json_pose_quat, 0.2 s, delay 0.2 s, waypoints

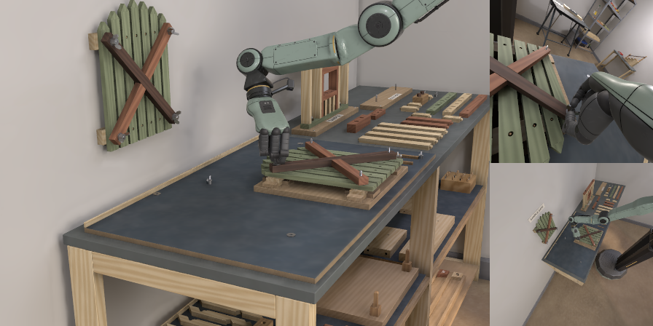R 621 140 79, 0 0 -100, -66 75 0, 2, tips 23 40 129, 24 70 131, 8 53 81, -13 49 72. Base. Camera -33 1626 580, 43 -86 -29, -90 -44 -2
{"arm": {"position": [0.621, 0.140, 0.079], "rotation": [0.000, 0.354, -0.935, 0.000], "gripper": 0.002, "thumb": [0.023, 0.040, 0.129], "index": [0.024, 0.070, 0.131], "middle": [0.008, 0.053, 0.081], "ring": [-0.013, 0.049, 0.072]}, "base": [0.000, 0.000, 0.000]}

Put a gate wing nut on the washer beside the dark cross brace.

{"arm": {"position": [0.621, 0.140, 0.078], "rotation": [0.001, 0.243, -0.970, 0.000], "gripper": 0.000, "thumb": [0.022, 0.042, 0.127], "index": [0.025, 0.067, 0.129]}, "base": [0.000, 0.000, -0.001]}
